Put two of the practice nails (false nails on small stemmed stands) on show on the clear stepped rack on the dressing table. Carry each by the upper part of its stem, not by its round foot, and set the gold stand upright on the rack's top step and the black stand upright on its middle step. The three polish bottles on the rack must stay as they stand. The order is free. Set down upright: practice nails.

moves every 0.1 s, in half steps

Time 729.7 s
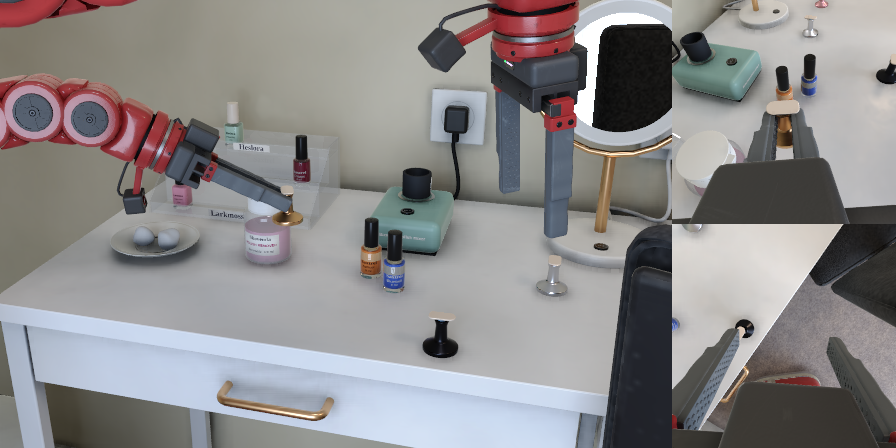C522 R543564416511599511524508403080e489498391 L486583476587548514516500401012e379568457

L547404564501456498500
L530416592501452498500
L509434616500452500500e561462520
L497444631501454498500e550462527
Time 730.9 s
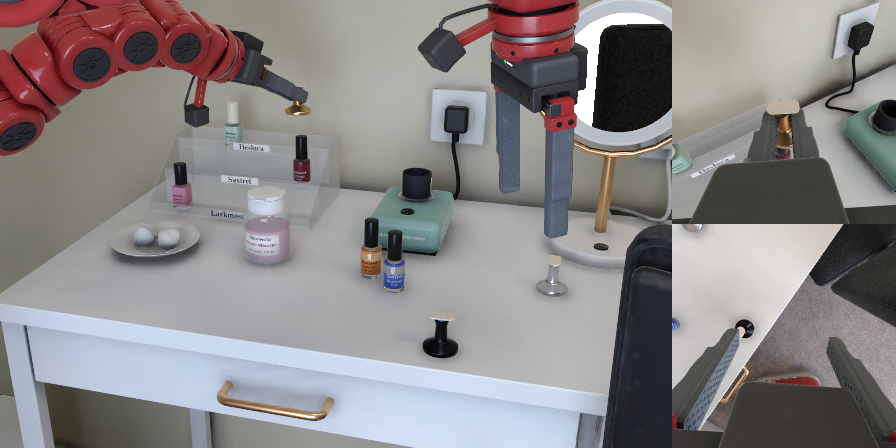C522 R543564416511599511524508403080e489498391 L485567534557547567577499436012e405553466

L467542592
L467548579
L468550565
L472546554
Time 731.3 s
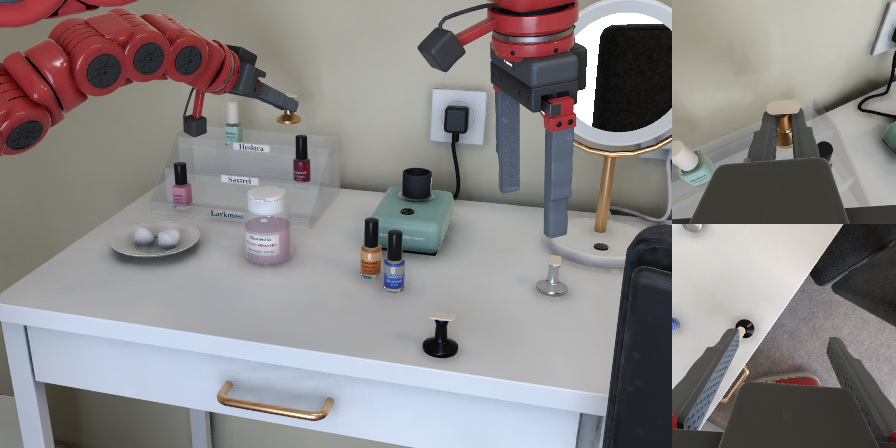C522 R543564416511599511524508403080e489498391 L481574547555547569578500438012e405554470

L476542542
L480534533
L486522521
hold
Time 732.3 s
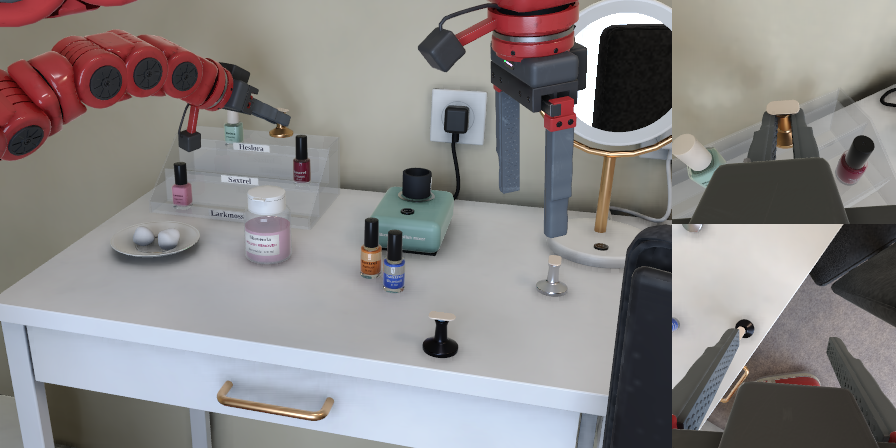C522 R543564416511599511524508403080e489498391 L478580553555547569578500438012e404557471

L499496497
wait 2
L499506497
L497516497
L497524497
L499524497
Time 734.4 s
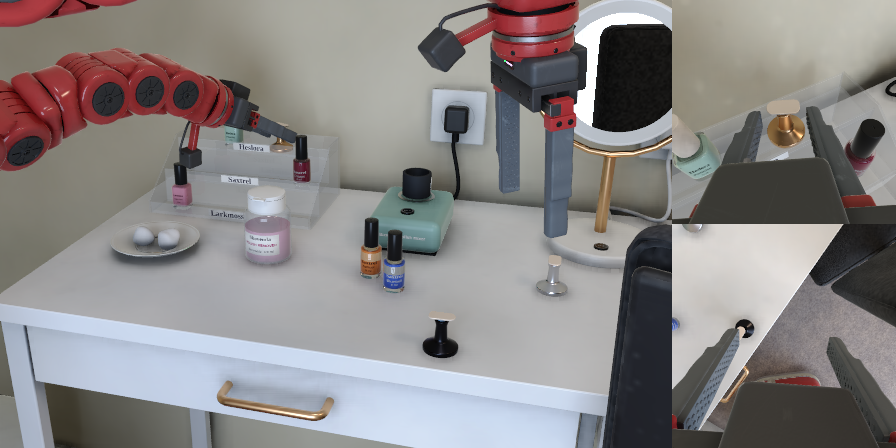C522 R543564416511599511524508403080e489498391 L477586553555547569578500438040e404559470

L489478483
L476460466
L462446440
L459446415
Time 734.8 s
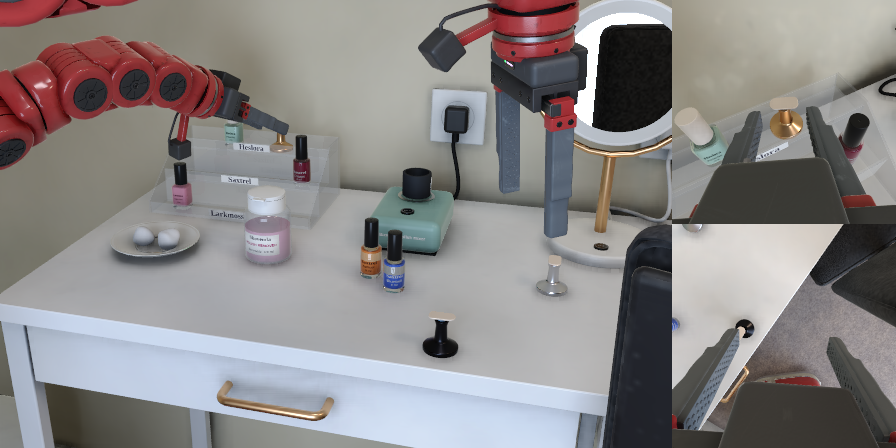C522 R543564416511599511524508403080e489498391 L474581547555547569579500438040e400559470

L472456390499502502500
L491468373e463504461
L517480366497500501500e496506454
L538490365497500501500
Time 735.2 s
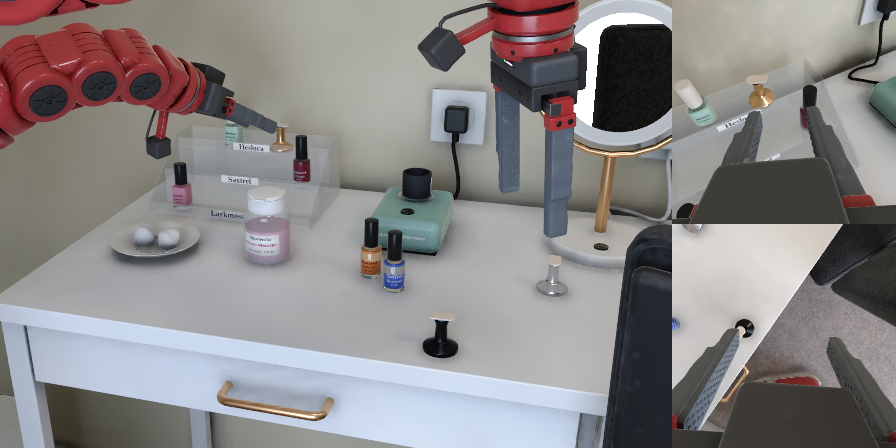C522 R543564416511599511524508403080e489497391 L472576528554548569578501438040e392560464

L554494364
L557498366497500501500
L560500364497500501500
L559504366
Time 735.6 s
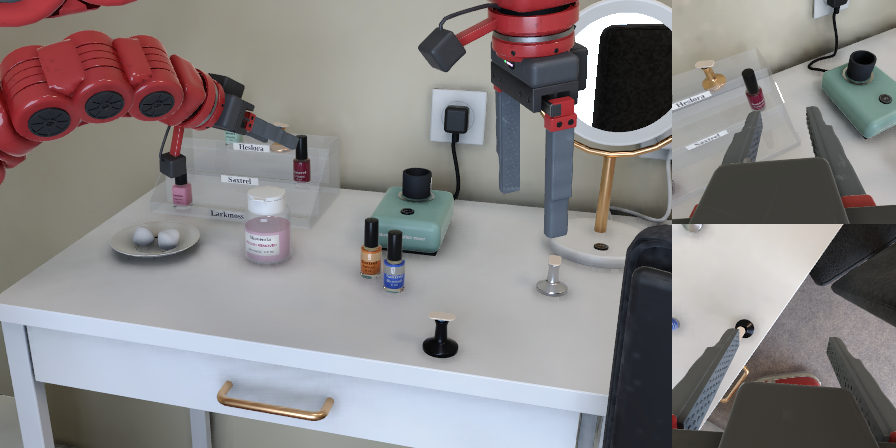C522 R543564416511599511524508403080e489498391 L481576508554549569579500438040e398562454

L559506366497500501500
L561506367497500501500
L560512369
L560516369497500501500
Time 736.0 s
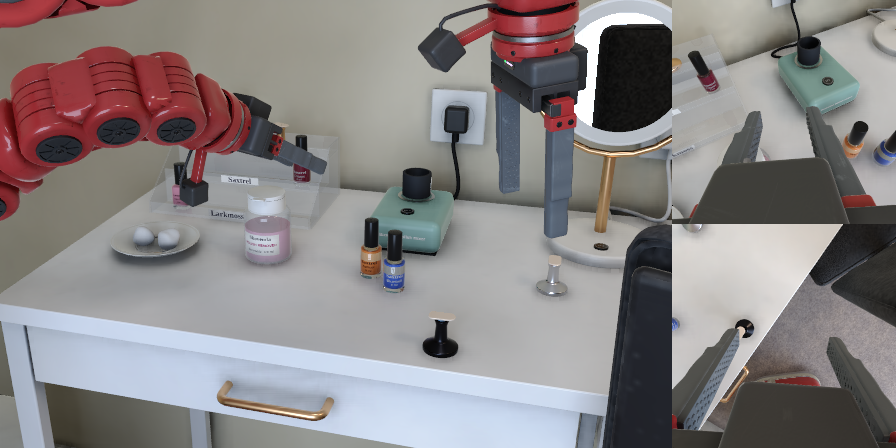C522 R543564416511599511524508403080e489498391 L491578487554550568579500438040e408564442

L560522371e564504419
L560526371497500501500
L561530373
L560536375497500503500
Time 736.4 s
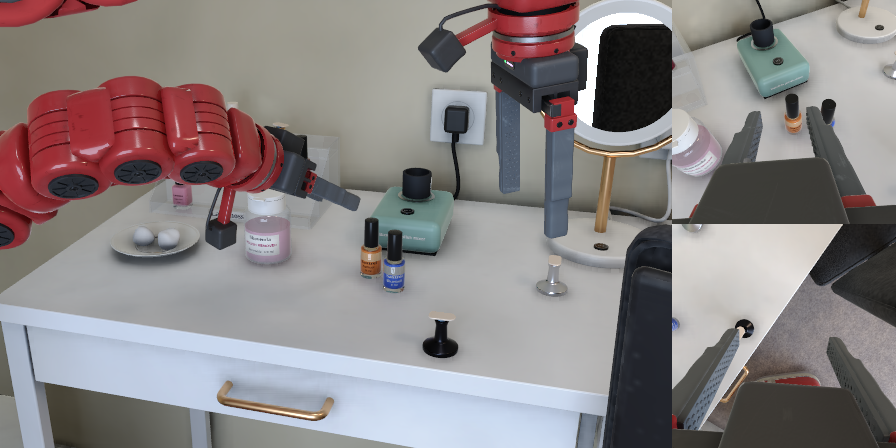C522 R543564416511599511524508403080e489498391 L501582467553551568579500438040e418565429

L560540377
L558542381
L557542384
L552540393
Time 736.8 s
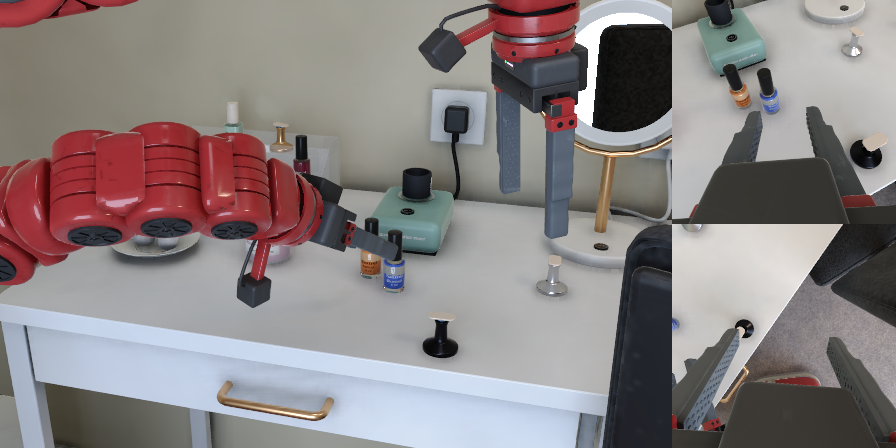C522 R543564416511599511524508403080e489498391 L511589449553552567579500438040e426566413

L546538402
L544534409497500501500
L537530422
L534524429
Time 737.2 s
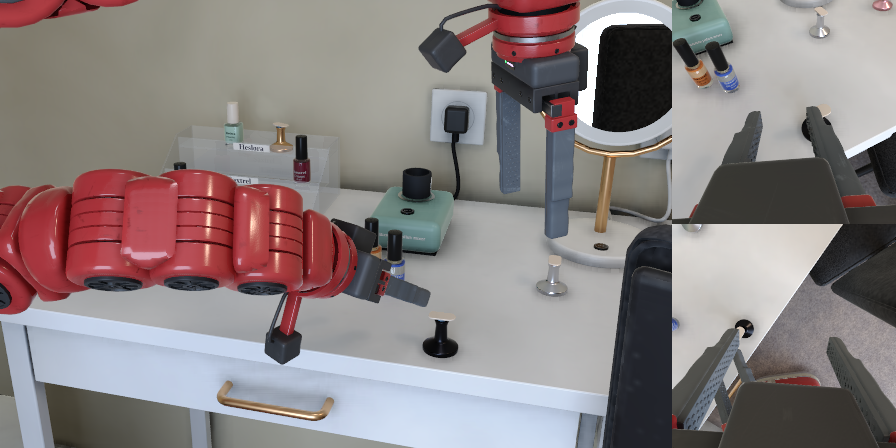C522 R543564416511599511524508403080e489498391 L518595435552553567579500439040e433566399

L529520438
L520520450
L515510465
hold
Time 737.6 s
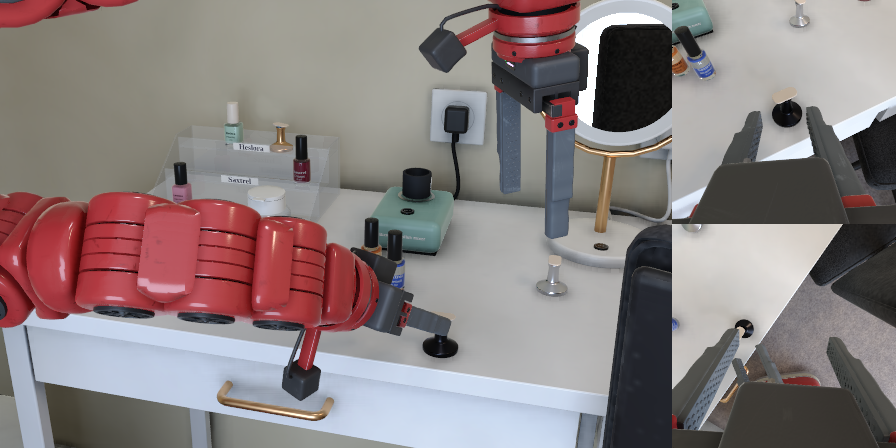C522 R543564416511599511524508403080e489498391 L521598427552553567579500439040e436564390

hold
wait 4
L497498501
L499498504
hold
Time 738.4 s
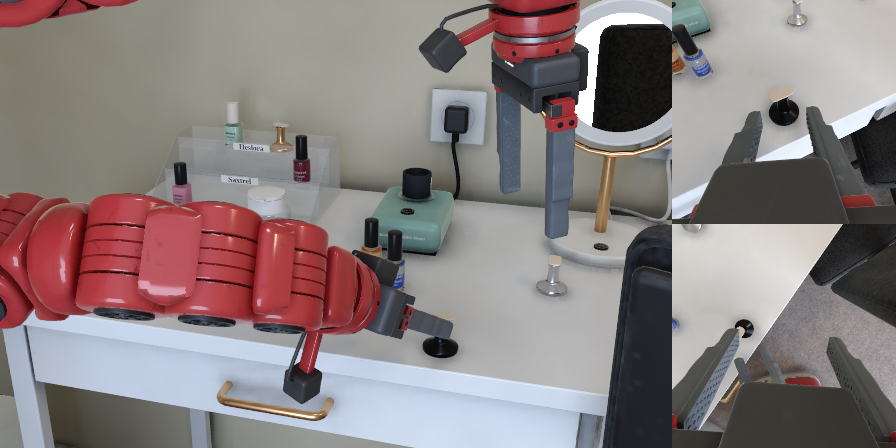C522 R543564416511599511524508403080e489498391 L522598427552553567579500438040e437564389

hold
hold
hold
L503506510
L508516518
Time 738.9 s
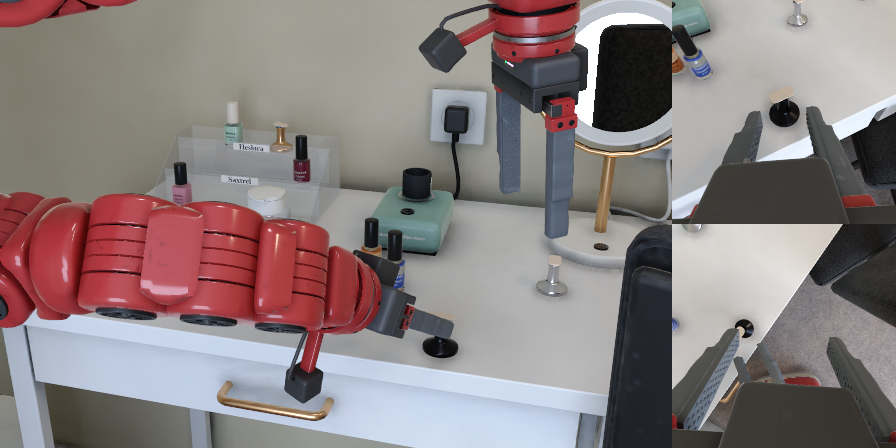C522 R543564416511599511524508403080e489498391 L522599428552553567579500438040e437564390

L514524526
L516526527
L516522525
L516516521
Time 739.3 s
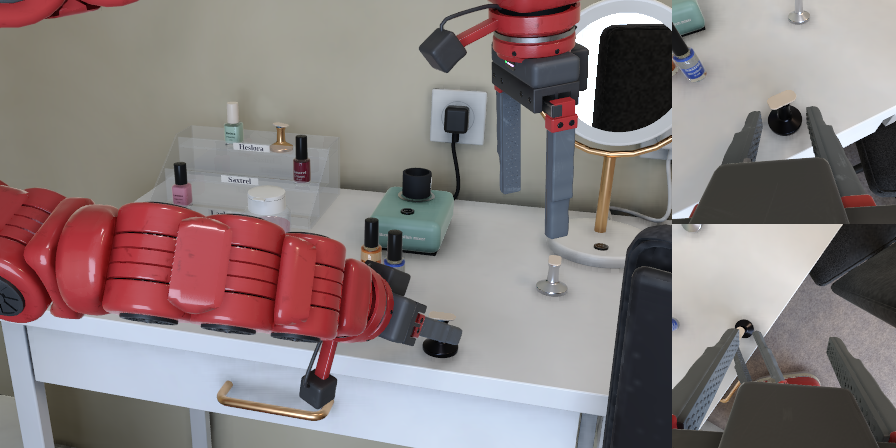C522 R543564416511599511524508403080e489498391 L525603432552553567579500439040e439563391

L511516521
L508512518
L507508511
hold
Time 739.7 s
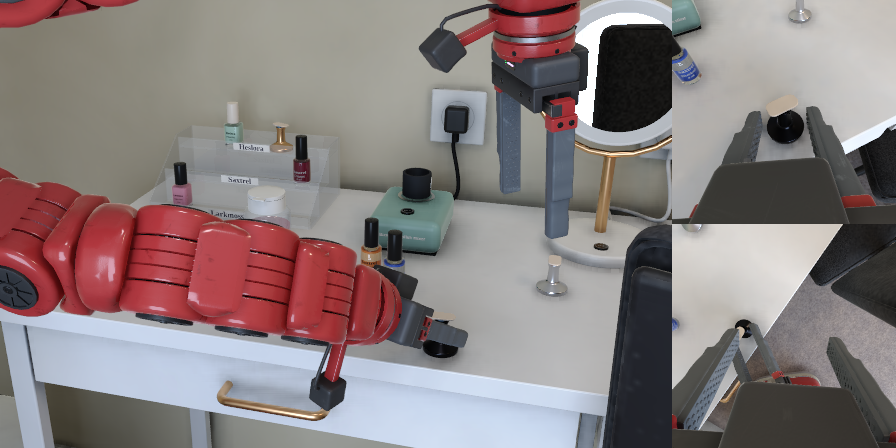C522 R543564416511599511524508403080e489498391 L527605434552553567579500439040e441562391

hold
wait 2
L497496501500500500460
hold
hold
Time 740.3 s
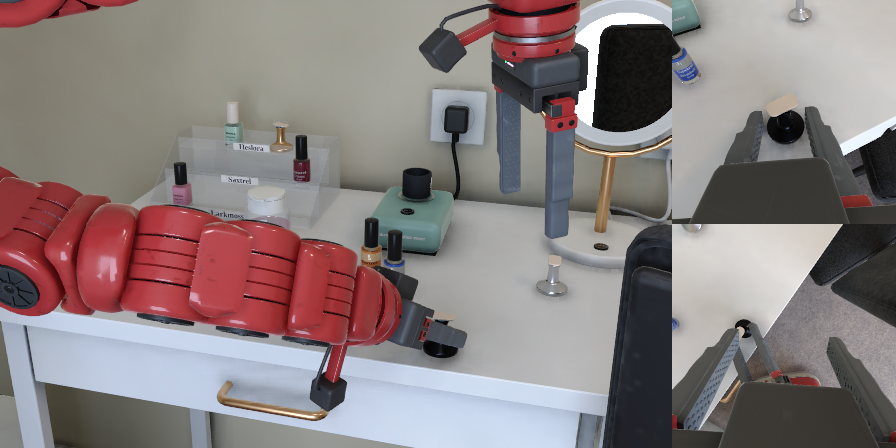C522 R543564416511599511524508403080e489498391 L527606434552553567579500438030e442562391

hold
hold
hold
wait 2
L496476505
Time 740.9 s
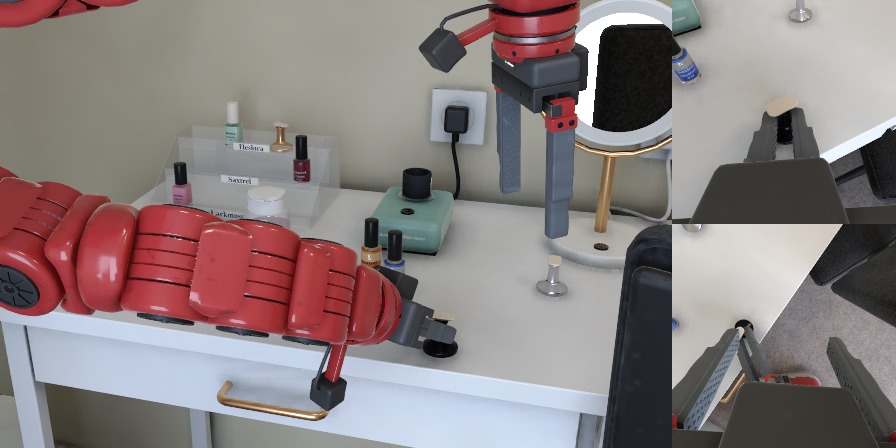C522 R543564416511599511524508403080e489498391 L527606434552553567579500438012e442562391

L489454513
L475432533501498498500
L460424551501496498500
L444416573500492500500
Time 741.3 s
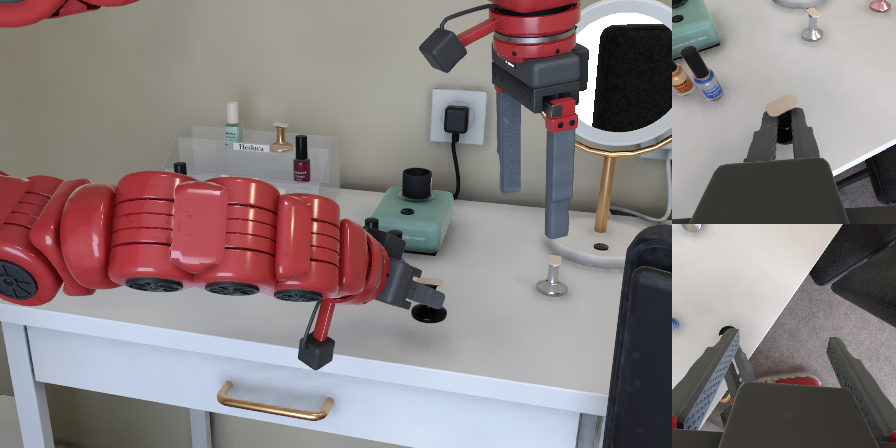C522 R543564416511599511524508403080e489498391 L523596440552553567579500439012e439563397

L433414586500490500500
L424414598502488501500
L420416603502486501500e468480593
L420422609502486501500
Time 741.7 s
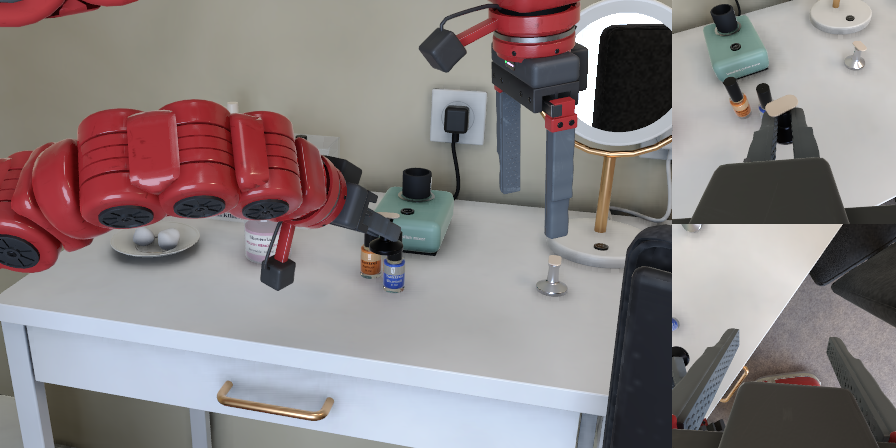C522 R543564416511599511524508403080e489498391 L512583455547553570583500444012e433562410

L420428614500486500500
L418442621500486500500
L418454626500486500500
L419470630500484500500
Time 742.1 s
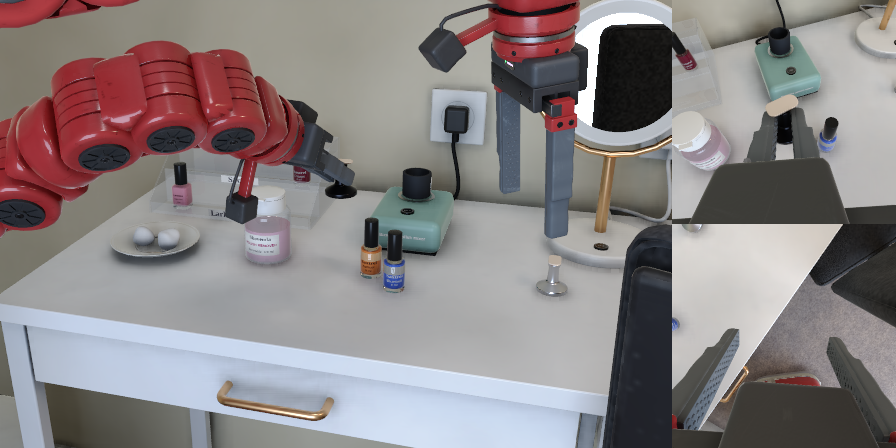C522 R543564416511599511524508403080e489498391 L499574473542554573587500450012e427559426

L422480631500486500500
L421494635500486500500
L423502636502486501500
L424508634502486501500
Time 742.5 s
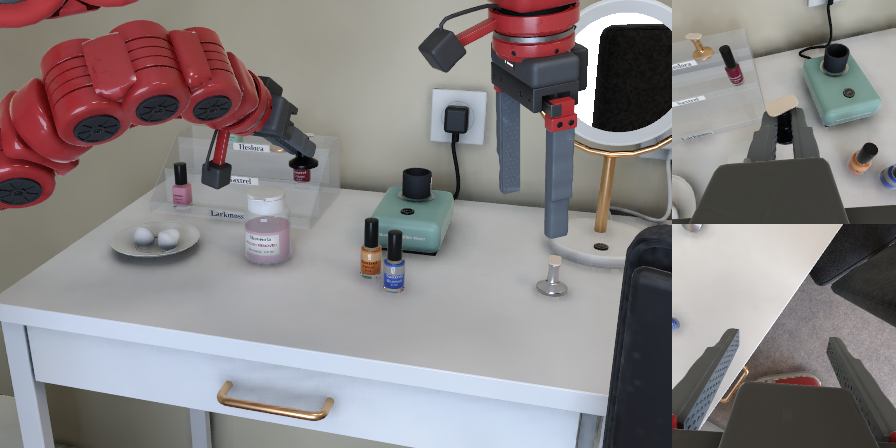C522 R543564416511599511524508403080e489498391 L487574495536554576590500457012e419558439

L424514632502486501500
L426520633500486500500
L429526630501488498500
L436530624501488498500e459504560
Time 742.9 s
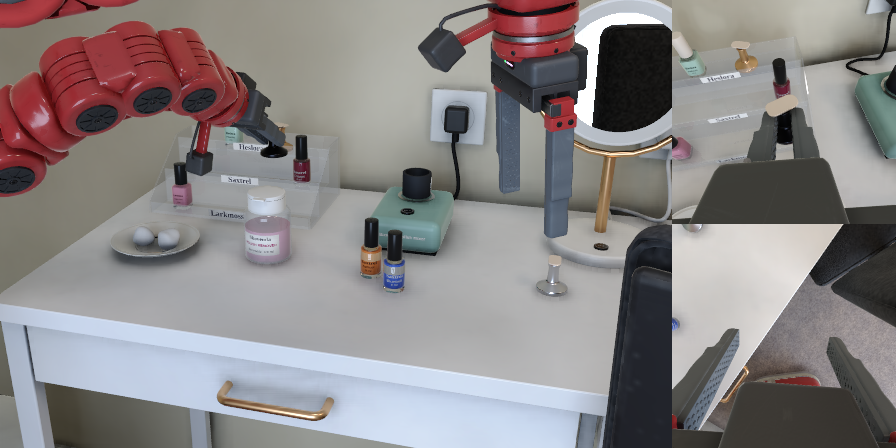C522 R543564416511599511524508403080e489498391 L476577516530554579593500464012e412559450

L439536614500490500500
L449536600500490500500
L455538590500492500500
L463536578500492500500
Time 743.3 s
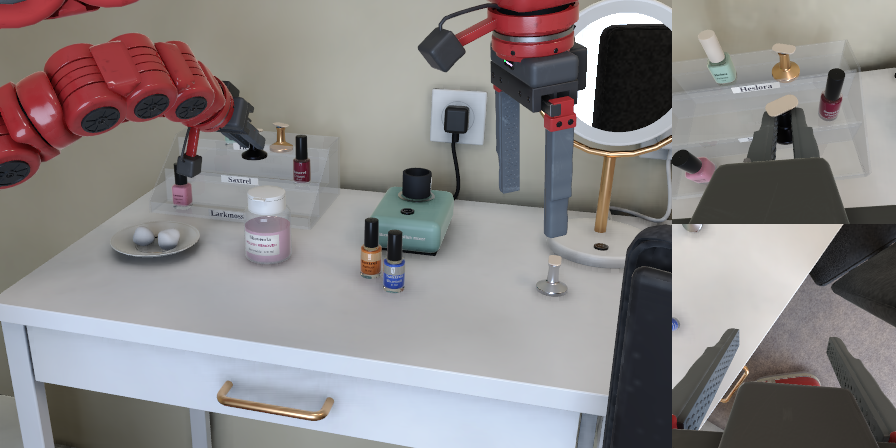C522 R543564416511599511524508403080e489498391 L468584532526554580595500469012e407560457

L469532568
L475528557
L482522544
L488514528
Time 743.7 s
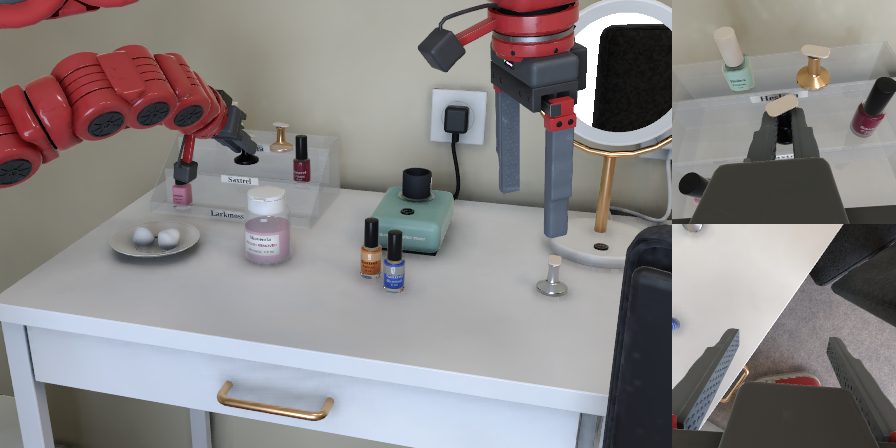C522 R543564416511599511524508403080e489498391 L464589542524554580596500471012e406561461

hold
hold
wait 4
L501496496
hold
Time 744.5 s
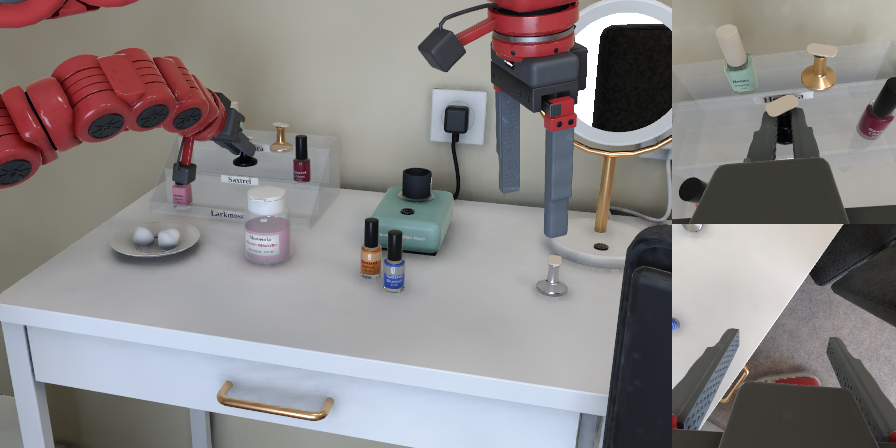C522 R543564416511599511524508403080e489498391 L464589543525554581596500471012e405562461

hold
hold
hold
L499508497
L499518497
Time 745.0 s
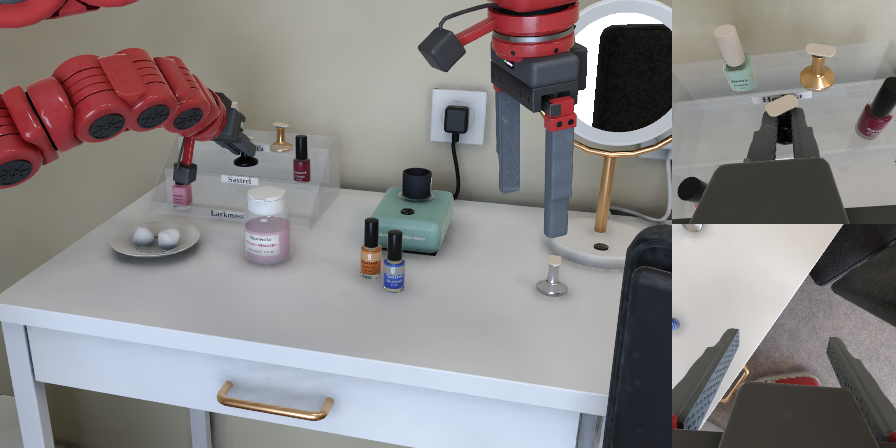C522 R543564416511599511524508403080e489498391 L464590543525554581596500471012e405562461

L499526497
L499526497
L496522499
L496518499
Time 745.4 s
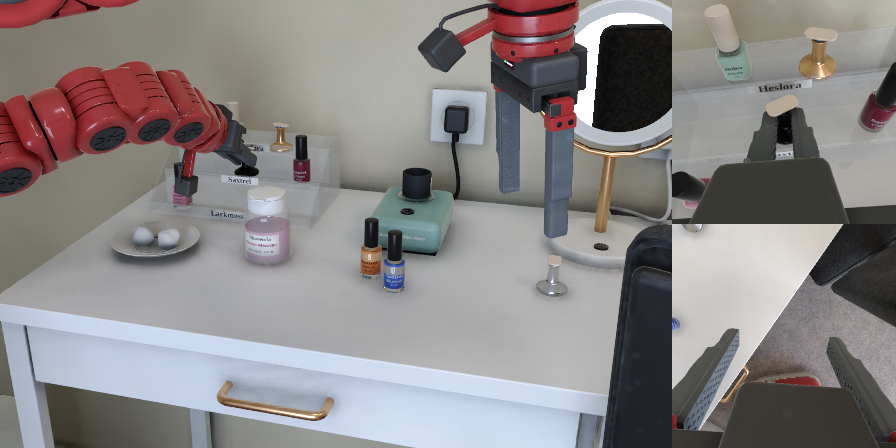C522 R543564416511599511524508403080e489498391 L464594542525554581596500471012e406564460

L498512499
hold
hold
hold
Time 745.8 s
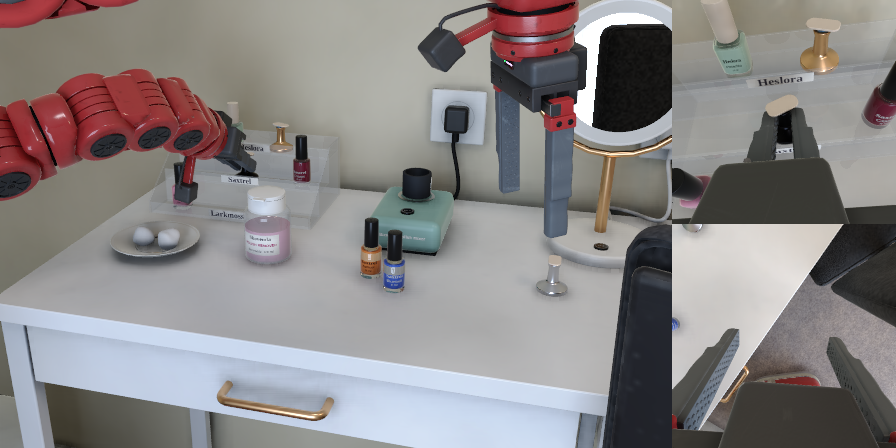C522 R543564416511599511524508403080e489498391 L464596543525554581596500471012e406565460

L499498497500500500528
hold
hold
hold
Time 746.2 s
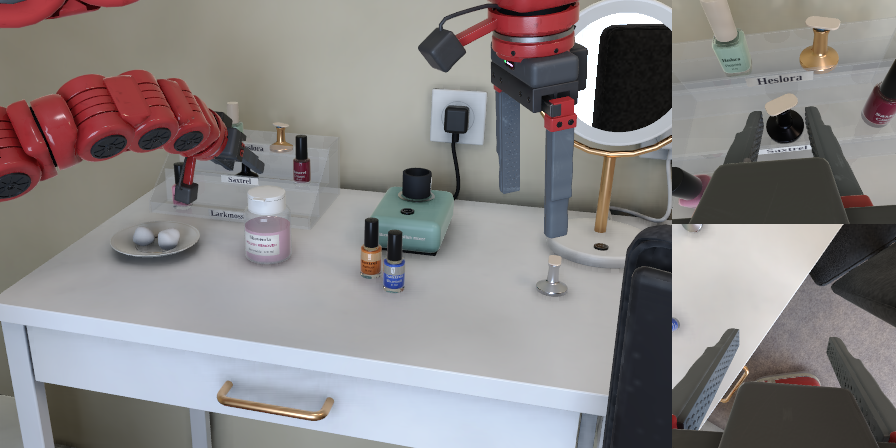C522 R543564416511599511524508403080e489498391 L464596542525554581596500471040e406565460

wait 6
L498498499
hold
hold
hold
L495478485
L489460471
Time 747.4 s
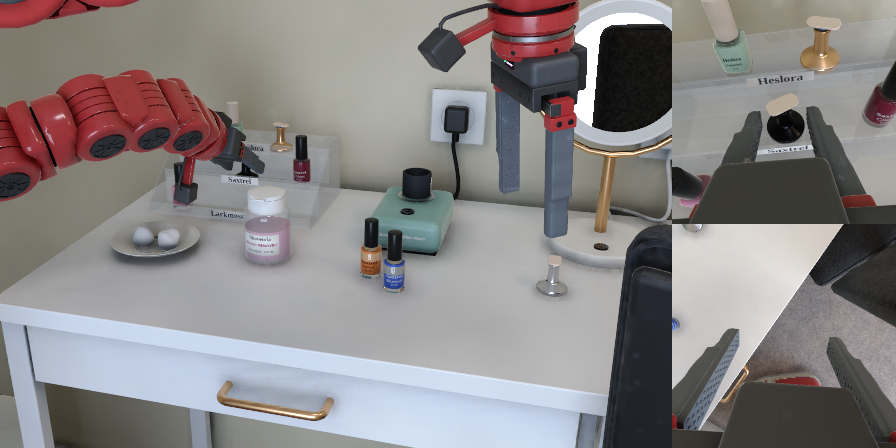C522 R543564416511599511524508403080e489498391 L464596542525554581596500471040e405565460

L485442454
L481434442
L479432439
L479434439
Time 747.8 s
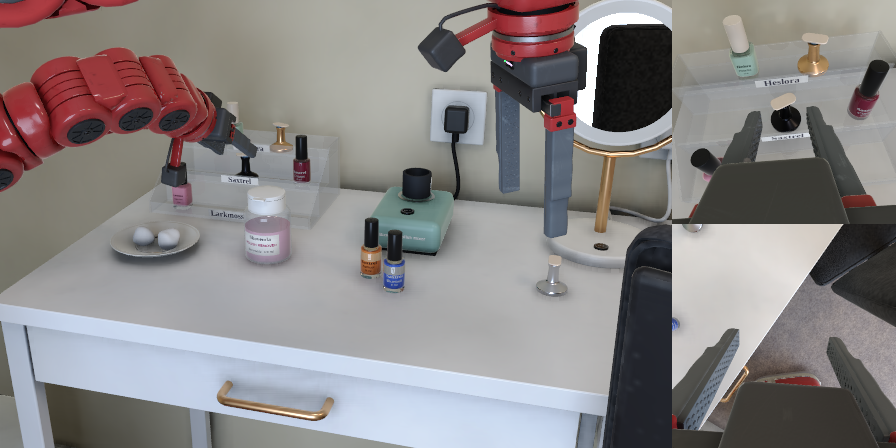C522 R543564416511599511524508403080e489498391 L462586534525553581596500470040e401563459

L481440446
L485448452
L488464468
hold
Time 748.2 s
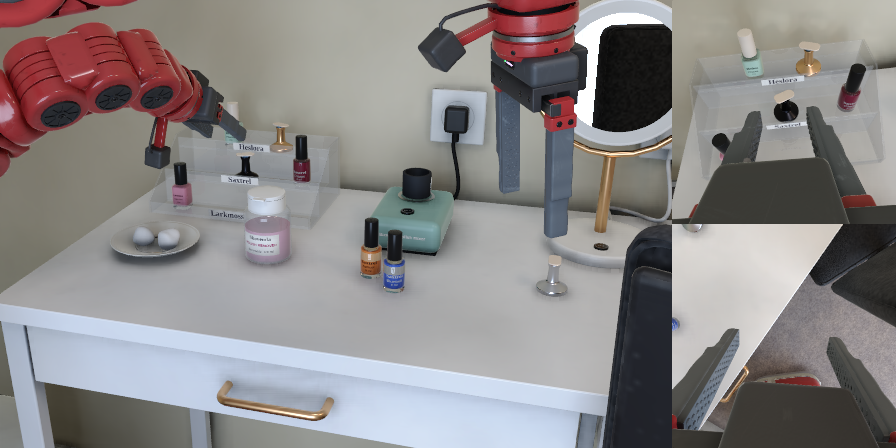C522 R543564416511599511524508403080e489498391 L459578527525553581595500470040e398560458

hold
hold
hold
hold
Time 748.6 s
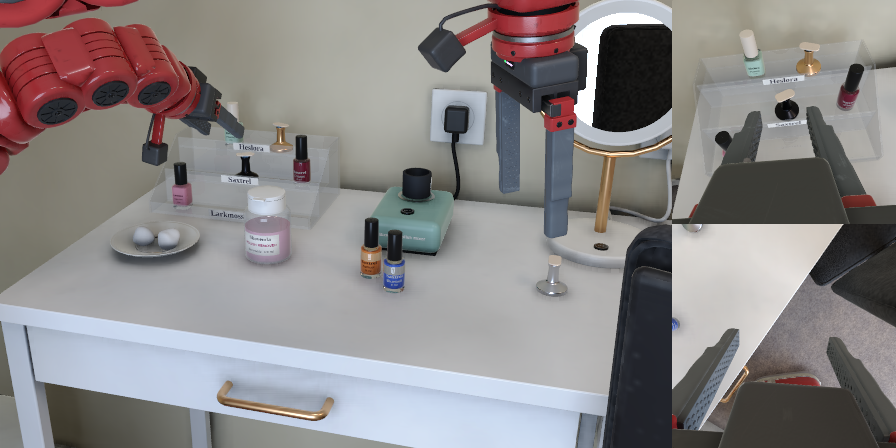C522 R543564416511599511524508403080e489498391 L459577526525554581596500471040e398560457

hold
hold
hold
hold
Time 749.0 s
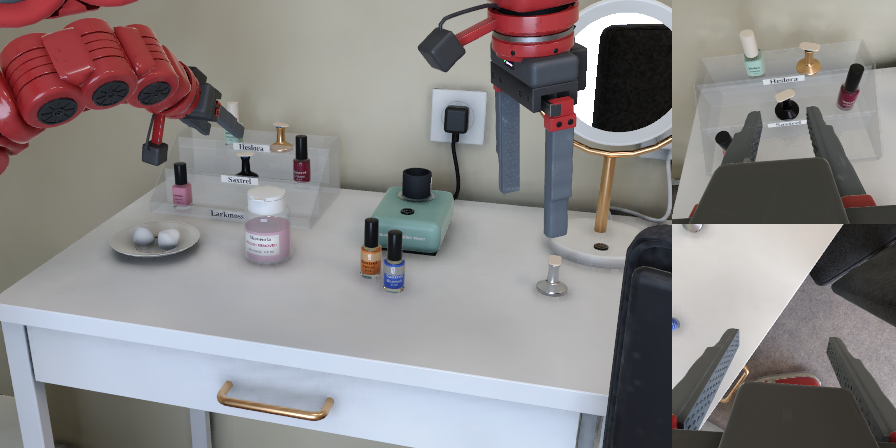C522 R543564416511599511524508403080e489498391 L459577526525554581596500471040e398560457

done
